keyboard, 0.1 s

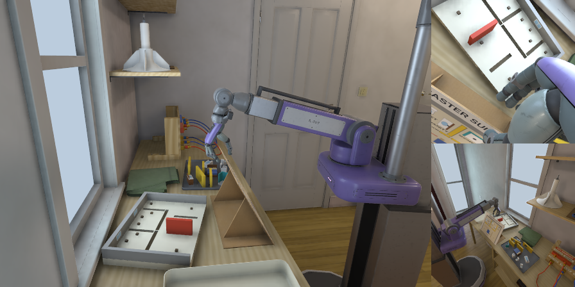R 35 370 1003, 49 87 6, -86 50 -12, 40, tips 15 20 122, 21 75 123, 4 75 123, -12 76 120, -28 78 107. Base. Camera 1471, 0 30 95, 100 -1 0

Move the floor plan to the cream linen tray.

> a1 f2 w6
